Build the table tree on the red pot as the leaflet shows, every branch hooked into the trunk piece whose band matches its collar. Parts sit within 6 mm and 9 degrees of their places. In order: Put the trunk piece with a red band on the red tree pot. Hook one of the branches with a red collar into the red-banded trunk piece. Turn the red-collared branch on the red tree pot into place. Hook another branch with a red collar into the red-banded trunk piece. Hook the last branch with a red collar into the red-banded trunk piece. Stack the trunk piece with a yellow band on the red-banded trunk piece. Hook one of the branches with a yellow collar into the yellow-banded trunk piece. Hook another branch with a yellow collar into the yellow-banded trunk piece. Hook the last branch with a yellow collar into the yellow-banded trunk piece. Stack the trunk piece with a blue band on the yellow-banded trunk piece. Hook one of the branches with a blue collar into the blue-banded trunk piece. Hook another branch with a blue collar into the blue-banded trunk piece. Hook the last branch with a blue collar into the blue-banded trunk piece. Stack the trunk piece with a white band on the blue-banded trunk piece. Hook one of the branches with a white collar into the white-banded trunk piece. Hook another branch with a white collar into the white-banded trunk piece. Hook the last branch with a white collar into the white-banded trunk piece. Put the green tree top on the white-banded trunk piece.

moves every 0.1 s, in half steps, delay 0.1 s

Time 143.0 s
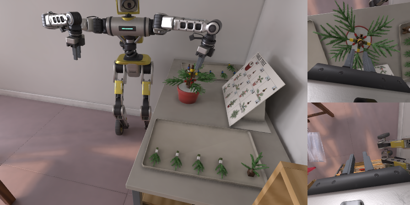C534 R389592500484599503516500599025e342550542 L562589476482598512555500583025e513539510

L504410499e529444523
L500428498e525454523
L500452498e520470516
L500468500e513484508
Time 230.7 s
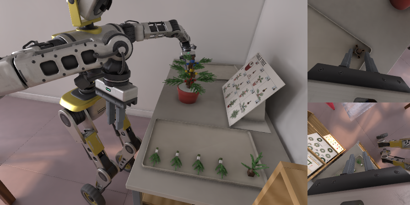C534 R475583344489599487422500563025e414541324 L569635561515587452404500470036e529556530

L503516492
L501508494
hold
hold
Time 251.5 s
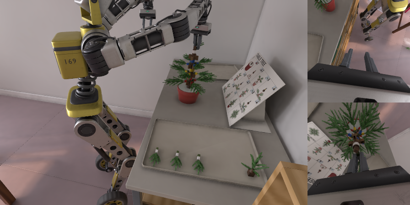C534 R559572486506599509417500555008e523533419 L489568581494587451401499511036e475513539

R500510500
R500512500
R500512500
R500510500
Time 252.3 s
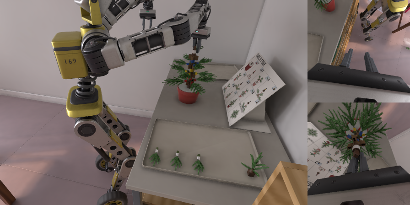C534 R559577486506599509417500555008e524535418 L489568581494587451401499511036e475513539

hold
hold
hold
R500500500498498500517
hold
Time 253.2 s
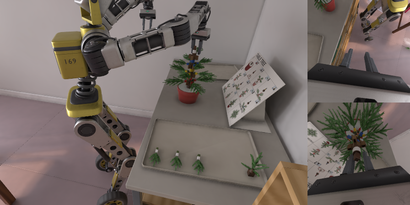C534 R559578486505600508416500555025e524536418 L489568581494587451401499511036e475513539

R498480498
R498458496
R494440487502504500500
R489434473502510500500
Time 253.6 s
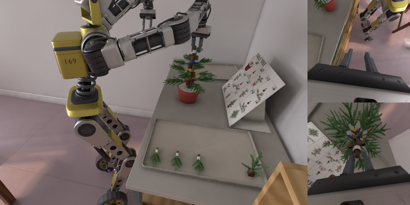C534 R558572485506599508416500555025e523532418 L489568581494587451401499511036e475513539

R480446450504520501500e502470439
R471464429509528505500e506480406
R464490410513542508500e507498376
R459510398516556512500
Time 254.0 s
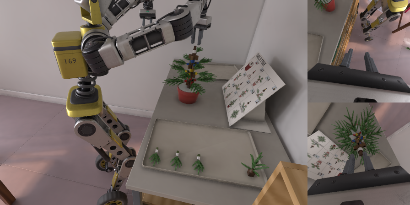C534 R553562473506599512427496568025e523528399 L489568581494587450401499511036e475513539

R456526395518562514500
R456536395518564516500
R459540396518564518500
R459542396517564520500
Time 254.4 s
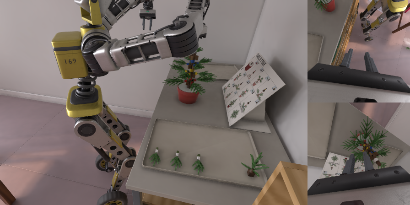C534 R544568451505597523466480592025e518536369 L489568581494587450401499511036e475513539

R459542396517564524500e432538378
R459542398517564524500
R457540399517562526500
R459542398516560528500
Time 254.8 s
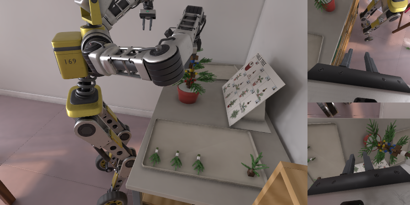C534 R536576432504594533510467594025e506542349 L489568581494587450401499511036e475513539

R459540398516560528500
R459540398516560530500
R459540396514558532500
R461540396514558534500
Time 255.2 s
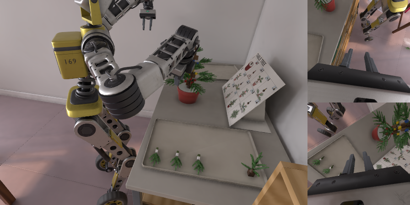C534 R525585407502589546561463570025e474555329 L489568581494587450401499511036e475513539

R461542398514556534500
R459544398515554536500e382526491
R459552402515554538500e397520501
R462560410513554539500e414512507
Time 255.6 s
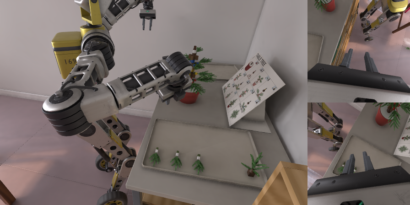C534 R516595386500583556592477533025e448560327 L489568581494587450401499511036e475513539

R466574420511552541500
R471586431513548541500
R477600448510538533500e480496503
R484606468507528525500e502506500
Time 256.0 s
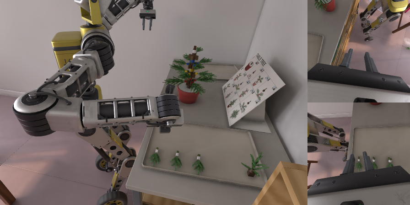C534 R509609371499577564600502499025e438560328 L489568581494587450401499511036e475513539

R490598485504516516500e518510498
R496582499501508508500e522508497
R499560504
R501540504
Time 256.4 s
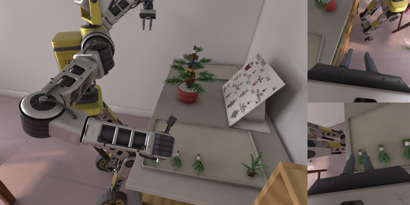C534 R507632367498574567598516485025e442562328 L489568581494587451401499511036e475512539

R500520502
R500506500
R500500500
hold
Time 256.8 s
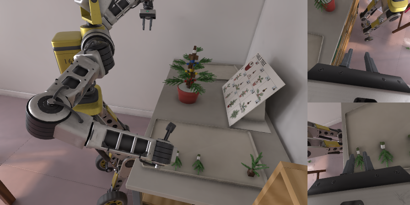C534 R507635367499574567598516485025e443562328 L489568581494587450401499511036e475512539

R500502502
R497510510498504500500
R495520521498508502500
R495530527500510502500
R498532529500508500500
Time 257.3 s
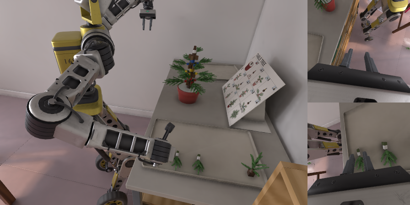C534 R506640371501575566597516480025e443562327 L489568581494587451401499511036e475512539

R499524522500506500500
R500516514
hold
R500502502
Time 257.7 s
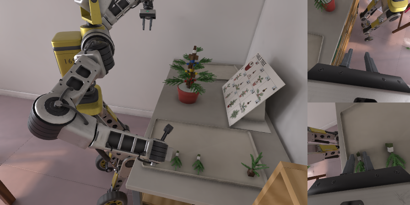C534 R506643375503575566596517478025e445562327 L489568581494587451401499511036e475512539

hold
R500500500500500500475
hold
hold
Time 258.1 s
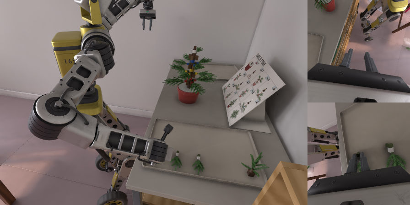C534 R506643375503575566596517477008e445562327 L489568581494587451401499511036e475512539

hold
hold
hold
R500480500500498500500
R503458506499496496500e480498503
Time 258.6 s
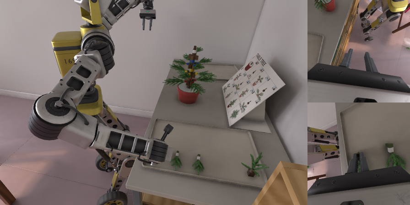C534 R506643375503575566596517478008e445562327 L489568581494587451401499511036e475512539

R513438523496482484500e480494501
R523426537494468470500e494498501
R528434543493454461500e508502499
R530450543492446455500e520504497
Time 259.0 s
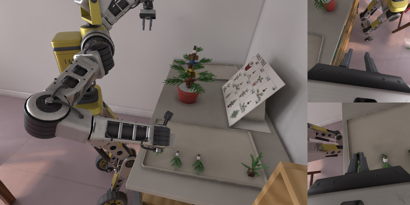C534 R509629380503577564600501494008e443561327 L489568581494587450401499511036e475513539

R529460541492444455500e528504496
R527466539492444455500e532504498
R527470537492442455500e538504499
R529470537492442455500
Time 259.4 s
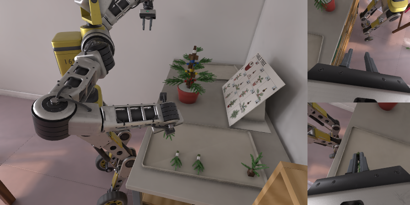C534 R516621388504580560588469536008e450562327 L489568581494587451401499511036e475513539

R529470537492442457500
R529472537491442457500
R529472539491440457500
R531472540491440459500
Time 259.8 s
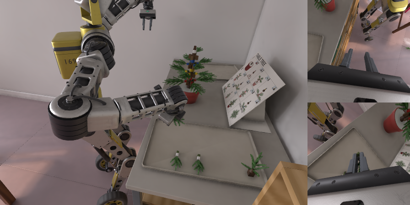C534 R522615396504583556549450571008e461560327 L489568581494587451401499511036e475513539

R531472538491440461500
R529474539491440461500
R529474539491438461500
R527472539489438461500
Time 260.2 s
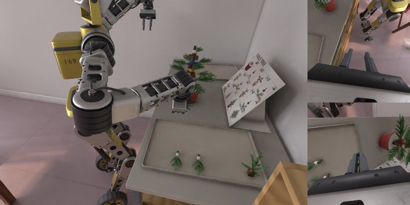C534 R529609405505585552497448586008e473557329 L489568581494587451401499511036e475513539

R527472537489438461500
R525474537489438463500
R523474539490436465500
R523474539490436465500e550474528
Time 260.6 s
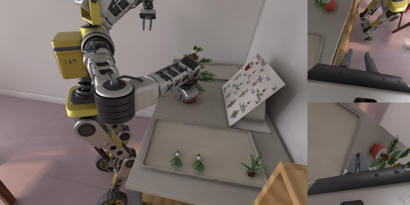C534 R534604412506588547451461578008e482554332 L489568581494587451401499511036e475513539

R521472538490436465500e543470525
R519472538490436467500
R517474538490434469500
R515474538488434469500
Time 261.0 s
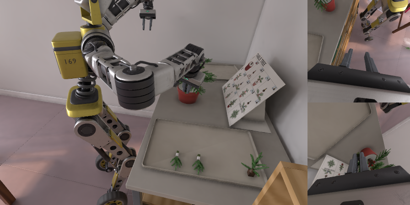C534 R539597421506590542410487541008e495547340 L489568581494587451401499511036e475513539

R513474539488434469500
R513472537488434469500
R511472537490432471500e530472532
R509472537488432471500
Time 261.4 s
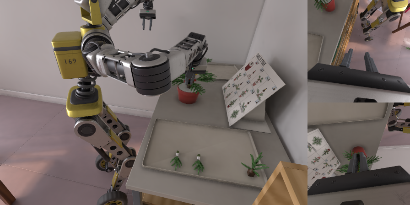C534 R542591429507593537401511492008e503541347 L489568581494587451401499511036e475513539

R507472537489432473500
R507474537489432473500
R507474537489432475500
R505472538489432475500
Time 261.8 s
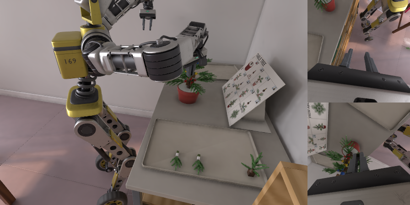C534 R544585437508594532422526443008e510537355 L489568581494587451401499511036e475513539

R503474538487432477500e524476543
R503474538487430477500e522476546
R503472538487430477500e520478544
R503472536487430479500e518482544
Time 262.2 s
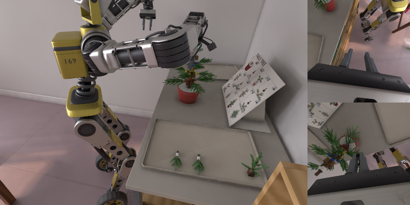C534 R545580445508596528459528413008e514533362 L489568581494587451401499511036e475513539

R503472538487430479500e518484546
R503474538488430481500e516486546
R503474538488430483500e514484549
R503476538488428483500e512486549
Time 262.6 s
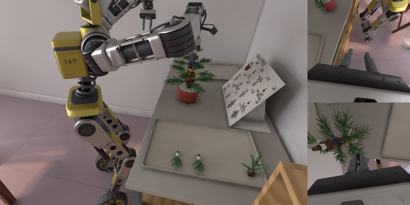C534 R545573454509597522519520404008e519529375 L489568581494587451401499511036e475513539

R505474542488428483500e513486553
R508474547488430485500e512488561
R513472557488434487500e511488573
R518474564488440487500e508488582
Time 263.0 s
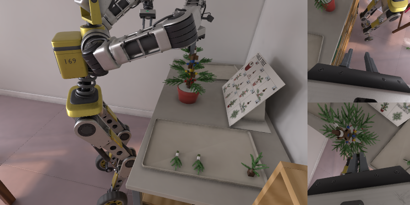C534 R547568463509598517567507426008e521526388 L489568581494587451401499511036e475513539

R518492560493460491500e505494572
R516514546498480496500
R511528525
R505532509
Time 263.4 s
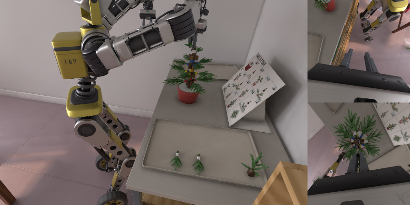C534 R551567475509599514584500445008e523527400 L489568581494587451401499511036e475513539

R502522502
hold
hold
hold
